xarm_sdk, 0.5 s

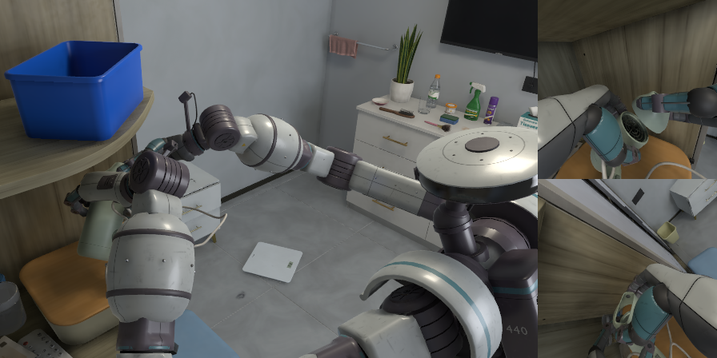R 750 428 275, 2 98 -19, 81 -13 -58, 67, tips 21 14 154, 30 101 155, 6 103 154. L 713 487 218, 48 -17 -86, -67 -70 -23, 70, tips 22 -14 154, 30 -105 155, 6 -105 155. Camera -127 819 781, 62 -61 -49, -69 -72 3
right.set_servo_cartesian([749.6, 427.7, 275.0, -108.1, -52.6, 13.2])
right.set_gripper_position(481)
right.move_thumb(20.7, 14.3, 153.5)
right.move_index(29.7, 101.4, 154.7)
right.move_middle(5.7, 102.7, 154.5)
left.set_servo_cartesian([713.0, 487.0, 218.4, -164.9, -26.8, -50.6])
left.set_gripper_position(501)
left.move_thumb(22.1, -14.1, 153.6)
left.move_index(29.7, -104.5, 154.5)
left.move_middle(5.6, -104.8, 154.9)

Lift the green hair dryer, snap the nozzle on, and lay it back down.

right.set_servo_cartesian([742.5, 439.1, 264.1, -107.3, -52.1, 12.3])
right.set_gripper_position(377)
right.move_thumb(26.2, 70.3, 136.5)
right.move_index(29.0, 63.4, 145.7)
right.move_middle(6.7, 81.6, 149.6)
left.set_servo_cartesian([711.6, 486.0, 220.3, -165.4, -27.0, -50.2])
left.set_gripper_position(397)
left.move_thumb(26.8, -74.7, 133.5)
left.move_index(29.4, -62.1, 144.6)
left.move_middle(6.3, -79.7, 148.7)
